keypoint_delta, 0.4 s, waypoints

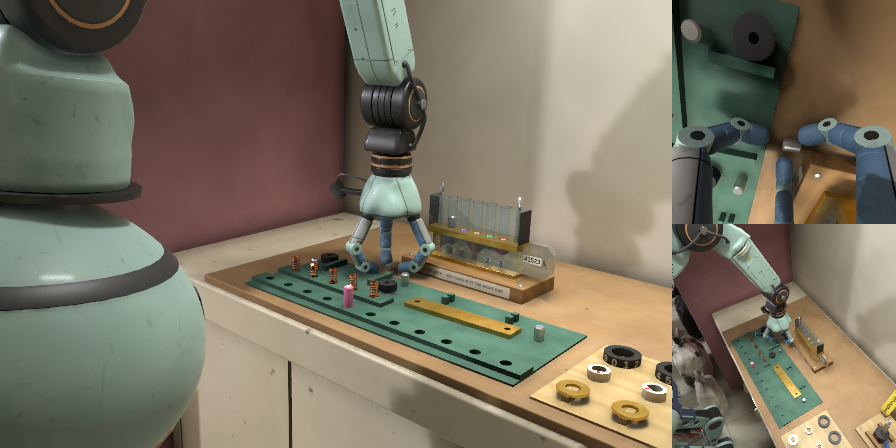R 80 340 991, -1 100 -1, 86 1 50, 33, tips 0 -24 132, 21 12 133, -21 12 132. Base. Camera 341, 0 26 97, 100 -1 0

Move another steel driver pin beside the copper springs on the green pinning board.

R500503500505499503494499497t500505500i496498500m504497500 B500500500
